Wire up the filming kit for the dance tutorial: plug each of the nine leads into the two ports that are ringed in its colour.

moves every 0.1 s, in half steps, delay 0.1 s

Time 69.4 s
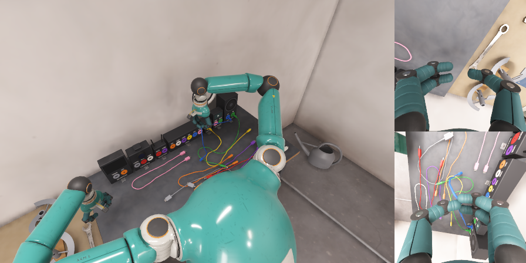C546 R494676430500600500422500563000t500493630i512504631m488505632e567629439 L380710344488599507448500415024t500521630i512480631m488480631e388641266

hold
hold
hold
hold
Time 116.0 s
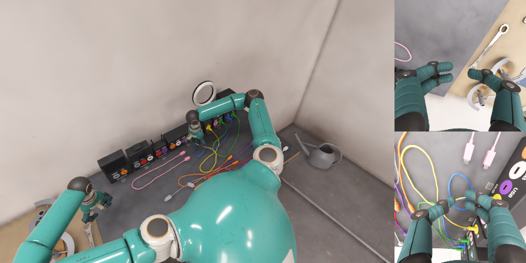C546 R485723443505599513424495565020t500481644i512518646m488518646e554651446 L380710344488599507448500415024t500521630i512480631m488480631e388640266

R462510473502522501500e451502497
R465512477502516501500e460504496
R467512480499514502500
R472510485499512502500
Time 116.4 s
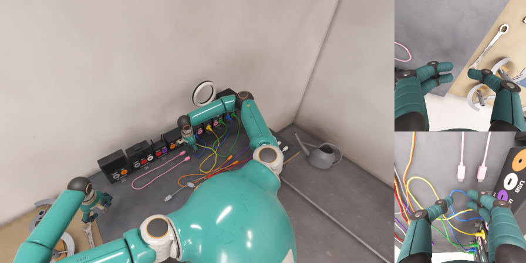C546 R476726437507599512437495577026t500478645i512521646m488521646e543652446 L380710344488599507447500415024t500521630i512480631m488480631e388641266

R478508490
R483506494500502500500
R486506498500502500500
R487504498
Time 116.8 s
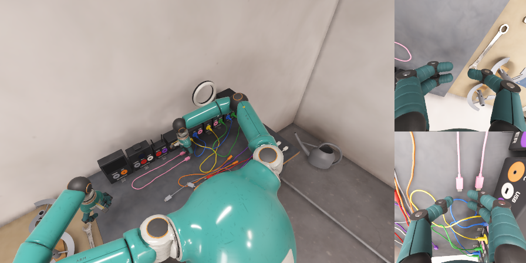C546 R471727434507599511442495581026t500478645i512521646m488521646e538654445 L380710344488599507448500415024t500521630i512480631m488480631e388641266

R494502499
hold
R500500500
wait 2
R495520496500502500500
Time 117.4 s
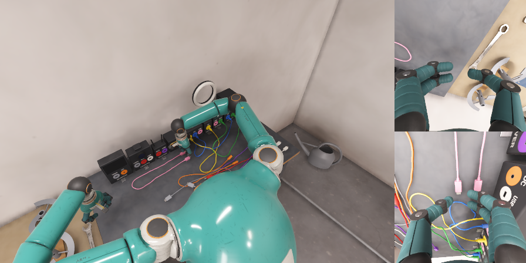C546 R469728434507599511442495581026t500478645i512521646m488521646e536655445 L380710344488599507448500415024t500521630i512480631m488480631e388641266

R494538490
R495546491500502500500
R497544496
R500538500
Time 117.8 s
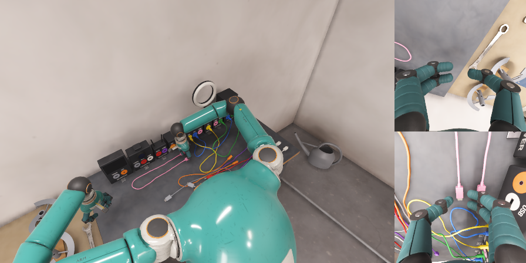C546 R468734433507599511443495582026t500478645i512521646m488521646e534659444 L380710344488599507448500415024t500521630i512480631m488480631e388641266

R500528500t500504500i500496500m500497500
R500520500t500505500i500495500m500496500
R500516500t500505500m500496500
R500510500t500505500i500495500m500496500
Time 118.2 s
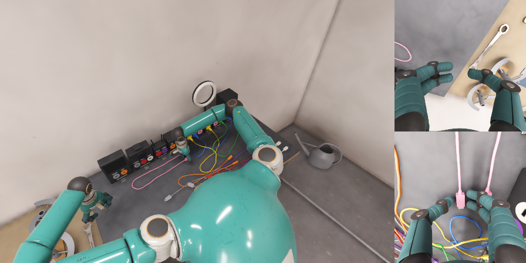C546 R468741433507599511443495582021t500481645i512519647m488519646e533663444 L380710344488599507447500415024t500521630i512480631m488480631e388641266

Ri500495500m500496500e498498499
Rt500504500i500495500m500496500
R499510502502502501500t500499500i500499500m500495500
Rt500506498i500496498m500496499
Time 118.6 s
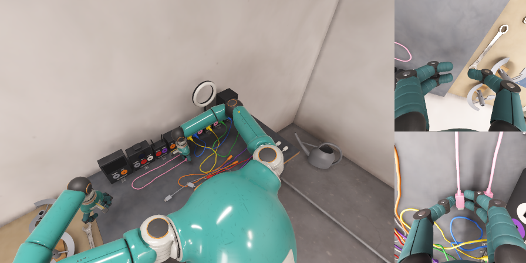C546 R468741432507599511443495582015t500483646i512514647m488515647e533662444 L380710344488599507447500415024t500521630i512480631m488480631e388640266

Rt500519492i500486494m500488495
Rt500530485i500478490m500480490
Rt500532482i500476488m500477488
Ri500475488
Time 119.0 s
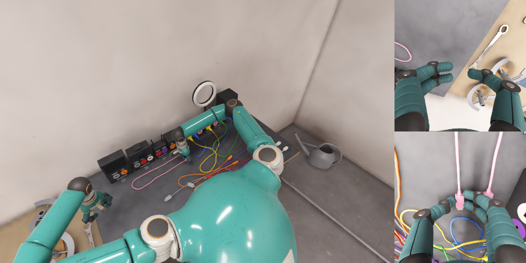C546 R468742432507599511444495583011t500485645i512513646m488513646e533662444 L380710344488599507448500415024t500521630i512480631m488480631e388641266

hold
R501504503
R503486504
R506464507500498500500
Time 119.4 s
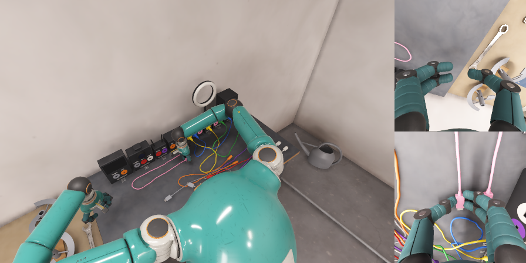C546 R468742432507599511444495583010t500486644i512513646m488513646e533662444 L380710344488599507448500415024t500521630i512480631m488480631e388641266

R517442515500488500500t500527485i500477489m500479490
R533434524500474500500t500522489i500481492m500483492
R555436539500458500500t500521490i500482492m500484493
R573446552501444498500e594460507
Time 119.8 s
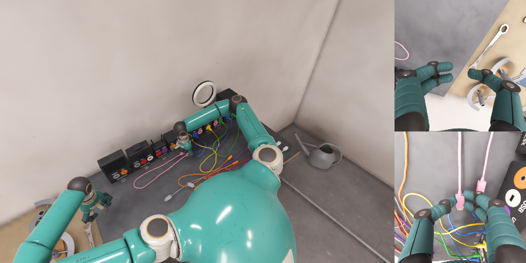C546 R472731436506599512436494577010t500486644i512513646m488513646e539656445 L380710344488599507447500415024t500521630i512480631m488480631e388641266

R586466561501434498500t500522489i500480491m500482492e610470501
R593486561500428500500t500526487i500478490m500480491e618484494
R594496562500424500500t500528484i500476488m500478489
R595502565499422497500t500530483i500475487m500477488
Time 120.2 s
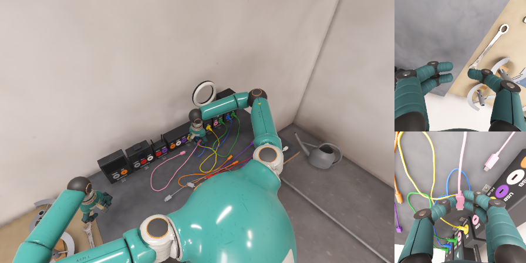C546 R489723448499599514408494539010t500486644i512513646m488513646e563650446 L380709344488599507448500415024t500521630i512480631m488480631e388640266

R593500566501422498500t500529483
R594502564501424498500
R593504566501430498500
R588510571500436500500
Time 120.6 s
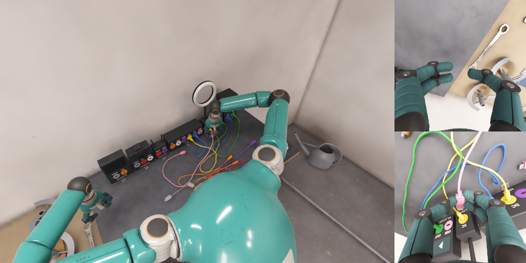C546 R510723462492599511402494483010t500486644i512513646m488513646e585649440 L380710344488599507448500415024t500521630i512480631m488480631e388640266

R569520570500448500500
R545524563501462498500e511504496
R520520547501478498500t500527485i500476488m500478489
R499514530t500521489i500481491m500483492
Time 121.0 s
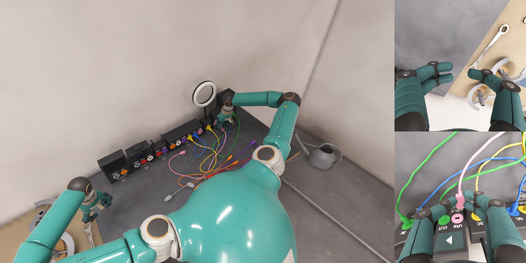C546 R525727477488599507415494447010t500486644i512513646m488513646e594650436 L380710344488599507448500415024t500521630i512480631m488480631e388640266

R495510515t500520490i500482492
R497504507
R499500502502498501500
hold
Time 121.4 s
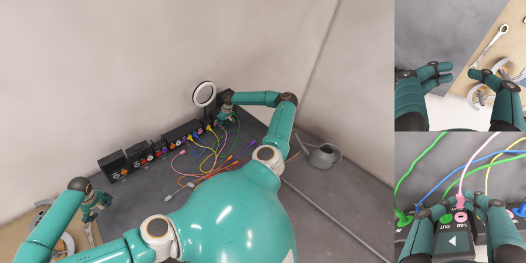C546 R524729481488599507417494444010t500486644i512513646m488513646e591651438 L380710344488599507447500415024t500521630i512480631m488480631e388640266

R500500500
hold
hold
hold
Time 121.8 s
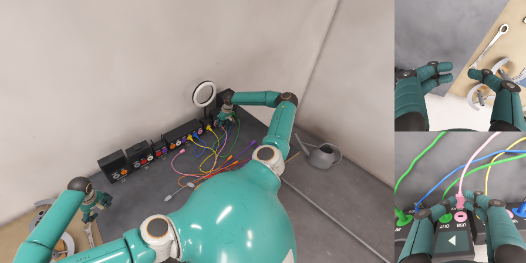C546 R524729481488599508418494444010t500486644i512513646m488513646e592651438 L380710344488599507448500415024t500521630i512480631m488480631e388640266

hold
hold
R492502512498498499500
R485504522497496501500
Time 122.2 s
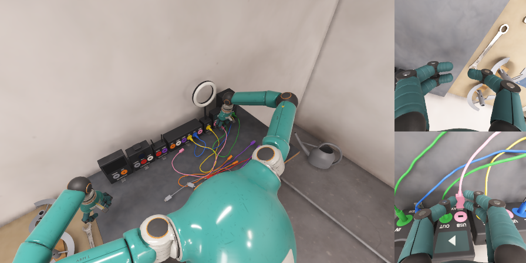C546 R524729481488599508418494444010t500486644i512513646m488513646e592651438 L380710344488599507448500415024t500521630i512480631m488480631e388640266

R484506524497496501500
R487508523
R490512517500498500500
R492514512
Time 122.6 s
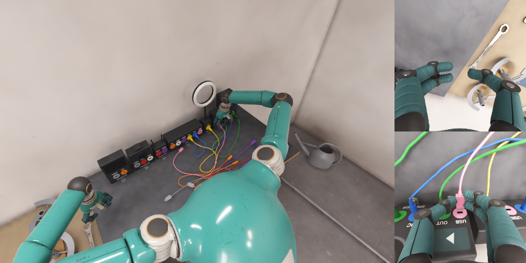C546 R521730486487599505419493442010t500486644i512513646m488513646e587654440 L380710344488599507448500415024t500521630i512480631m488480631e388640266

R495510511
R493506510
R493502510
R494502508
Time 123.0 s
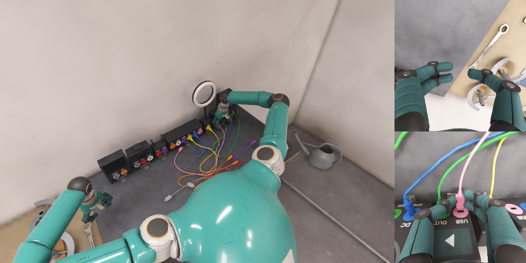C546 R519732489487599505419493441010t500486644i512513646m488513646e584655442 L380710344488599507447500415024t500521630i512480631m488480631e388640266

R496500509
R493500510t500523488i500479490m500481491
R491500514t500526486i500476488m500478489
R490500515t500529484i500474487m500476488
